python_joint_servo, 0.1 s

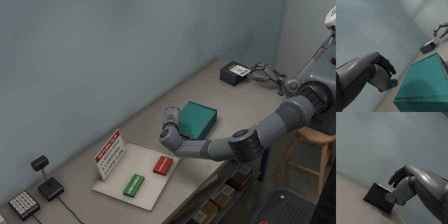R joints 33 82 -94 113 -72 -77 152, 493 -262 85, 87 7 -49, 49 -5 87, 26, tips 17 25 124, 25 68 125, 6 68 125, -15 69 121. L joints 31 88 -65 90 21 47 51, 578 327 141, 40 -53 -75, -44 60 -67, 14, tips 17 -32 123, 25 -62 124, 6 -62 125, -14 -62 121. Torso joints 658. Camera -162 1241 1165, 50 -58 -64, -78 -62 -4
right.servo_j([0.580, 1.425, -1.642, 1.967, -1.248, -1.352, 2.650])
right.gripper.move(0.026)
right.move_thumb(0.017, 0.025, 0.124)
right.move_index(0.025, 0.068, 0.125)
right.move_middle(0.006, 0.068, 0.125)
right.move_ring(-0.015, 0.069, 0.121)
left.servo_j([0.537, 1.533, -1.133, 1.570, 0.367, 0.814, 0.884])
left.gripper.move(0.014)
left.move_thumb(0.017, -0.032, 0.123)
left.move_index(0.025, -0.062, 0.124)
left.move_middle(0.006, -0.062, 0.125)
left.move_ring(-0.014, -0.062, 0.121)
torso.move(0.658)

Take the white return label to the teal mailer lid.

right.servo_j([0.583, 1.430, -1.639, 1.970, -1.245, -1.347, 2.649])
right.gripper.move(0.027)
left.move_thumb(0.016, -0.031, 0.123)
